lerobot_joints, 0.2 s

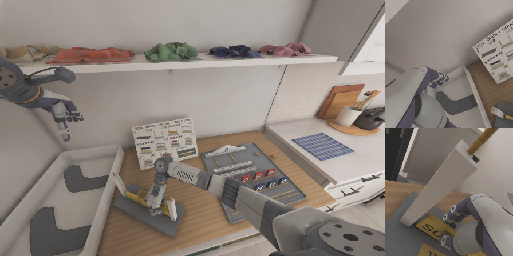R joints 42 11 -55 73 76 -92 -90, 452 6 75, 0 0 -100, -73 69 0, 7, tips 15 35 124, 24 57 126, 6 57 125, -10 43 56, -22 41 51. L joints 94 43 -62 99 67 -98 49, 592 200 510, 0 0 -100, -100 0 0, 96, tips 15 12 123, 21 -106 124, 4 -106 125, -13 -107 122, -28 -104 102. Torso joints 866. Base. Head -22 35. Camera 132 -32 745, 76 -30 -57, -37 -93 0
{"right_j1.pos": 42.1, "right_j2.pos": 11.1, "right_j3.pos": -55.3, "right_j4.pos": 72.9, "right_j5.pos": 76.2, "right_j6.pos": -92.5, "right_j7.pos": -89.7, "right_grip.pos": 8, "right_thumb_x.pos": 14.9, "right_thumb_y.pos": 35.0, "right_thumb_z.pos": 124.1, "right_index_x.pos": 24.1, "right_index_y.pos": 57.4, "right_index_z.pos": 125.6, "right_middle_x.pos": 6.3, "right_middle_y.pos": 57.3, "right_middle_z.pos": 125.3, "right_ring_x.pos": -9.7, "right_ring_y.pos": 43.0, "right_ring_z.pos": 55.6, "right_little_x.pos": -21.9, "right_little_y.pos": 41.4, "right_little_z.pos": 50.9, "left_j1.pos": 93.8, "left_j2.pos": 42.7, "left_j3.pos": -61.7, "left_j4.pos": 99.2, "left_j5.pos": 67.1, "left_j6.pos": -97.7, "left_j7.pos": 49.0, "left_grip.pos": 100, "left_thumb_x.pos": 15.1, "left_thumb_y.pos": 12.0, "left_thumb_z.pos": 123.1, "left_index_x.pos": 21.1, "left_index_y.pos": -105.7, "left_index_z.pos": 124.2, "left_middle_x.pos": 4.0, "left_middle_y.pos": -106.2, "left_middle_z.pos": 125.3, "left_ring_x.pos": -12.5, "left_ring_y.pos": -106.9, "left_ring_z.pos": 121.5, "left_little_x.pos": -28.1, "left_little_y.pos": -104.4, "left_little_z.pos": 102.2, "t1.pos": 865.8, "forward.pos": 0.0, "left.pos": 0.0, "turn_left.pos": 0.0, "pan.pos": -21.6, "tilt.pos": 35.1}

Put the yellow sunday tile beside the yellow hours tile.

{"right_j1.pos": 41.8, "right_j2.pos": 11.2, "right_j3.pos": -54.9, "right_j4.pos": 72.5, "right_j5.pos": 76.6, "right_j6.pos": -92.1, "right_j7.pos": -90.6, "right_grip.pos": 0, "right_thumb_x.pos": 16.7, "right_thumb_y.pos": 47.4, "right_thumb_z.pos": 120.0, "right_index_x.pos": 22.8, "right_index_y.pos": 51.3, "right_index_z.pos": 123.5, "right_middle_x.pos": 5.9, "right_middle_y.pos": 50.7, "right_middle_z.pos": 122.4, "right_ring_x.pos": -9.9, "right_ring_y.pos": 42.4, "right_ring_z.pos": 55.8, "right_little_x.pos": -21.1, "right_little_y.pos": 40.6, "right_little_z.pos": 51.7, "left_j1.pos": 93.8, "left_j2.pos": 42.7, "left_j3.pos": -61.7, "left_j4.pos": 99.2, "left_j5.pos": 67.1, "left_j6.pos": -97.7, "left_j7.pos": 49.0, "left_grip.pos": 100, "left_thumb_x.pos": 15.1, "left_thumb_y.pos": 12.0, "left_thumb_z.pos": 123.1, "left_index_x.pos": 21.1, "left_index_y.pos": -105.7, "left_index_z.pos": 124.2, "left_middle_x.pos": 4.0, "left_middle_y.pos": -106.2, "left_middle_z.pos": 125.3, "left_ring_x.pos": -12.5, "left_ring_y.pos": -106.9, "left_ring_z.pos": 121.5, "left_little_x.pos": -28.1, "left_little_y.pos": -104.4, "left_little_z.pos": 102.2, "t1.pos": 865.8, "forward.pos": 0.0, "left.pos": 0.1, "turn_left.pos": 0.0, "pan.pos": -21.6, "tilt.pos": 35.1}
